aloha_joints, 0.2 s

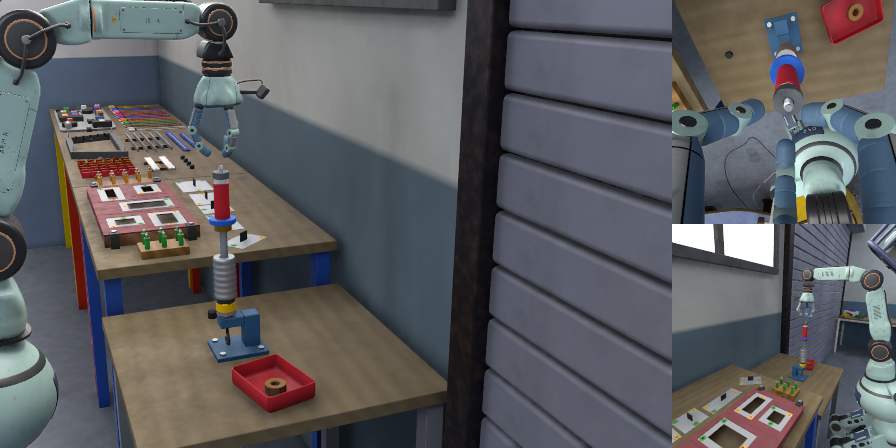R joints 12 -2 83 2 88 135, 400 -77 450, 0 0 -100, -84 -54 0, 35, tips 0 -26 146, 19 14 145, -22 14 146. Torso joints 166. Base. Camera -319 -1431 753, 57 77 -29, 80 -60 0
[0.215, -0.027, 1.443, 0.042, 1.535, 2.356, 0.24, 0.000, -0.026, 0.146, 0.019, 0.014, 0.145, -0.022, 0.014, 0.146, 0.166, 0.000, 0.000, 0.000]

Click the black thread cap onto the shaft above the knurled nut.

[0.177, 0.006, 1.393, 0.038, 1.560, 2.373, 0.21, 0.000, -0.023, 0.145, 0.017, 0.010, 0.144, -0.017, 0.010, 0.144, 0.166, 0.000, 0.000, 0.000]
